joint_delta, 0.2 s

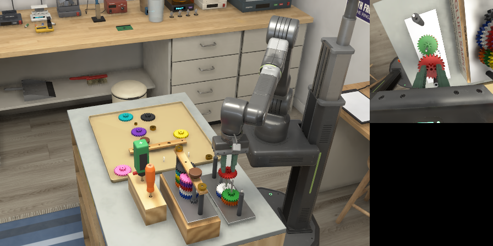R joints -63 36 70 2 74 -31, 341 457 128, 0 0 -100, 100 5 0, 21. Torso joints 393. Base. Camera 657 1629 1084, -12 -83 -55, -99 12 3

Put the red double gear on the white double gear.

R500501500500500500479 B500500500
